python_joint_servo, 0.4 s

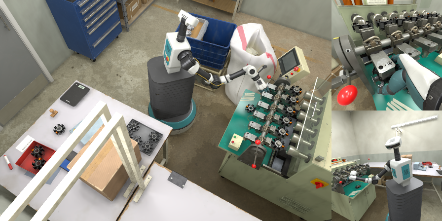R joints 50 15 74 -27 -79 95, 675 -464 887, 61 -7 -79, -5 -100 5, 80, tips 14 0 125, 21 95 125, 4 95 125, -13 88 122, -28 91 109. Torso joints 222. Base. Camera -479 -1375 2469, 15 51 -85, 96 -28 0
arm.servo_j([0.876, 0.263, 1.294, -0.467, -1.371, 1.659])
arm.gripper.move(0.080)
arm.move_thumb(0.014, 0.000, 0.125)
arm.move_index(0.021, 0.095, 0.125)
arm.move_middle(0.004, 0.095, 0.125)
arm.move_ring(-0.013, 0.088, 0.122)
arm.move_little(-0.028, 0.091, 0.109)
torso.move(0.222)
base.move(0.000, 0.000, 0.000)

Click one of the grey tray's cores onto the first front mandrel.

arm.servo_j([0.925, 0.270, 1.312, -0.432, -1.452, 1.611])
arm.gripper.move(0.065)
arm.move_thumb(0.019, 0.060, 0.109)
arm.move_index(0.020, 0.059, 0.122)
arm.move_middle(0.005, 0.077, 0.123)
arm.move_ring(-0.012, 0.082, 0.121)
arm.move_little(-0.028, 0.092, 0.109)
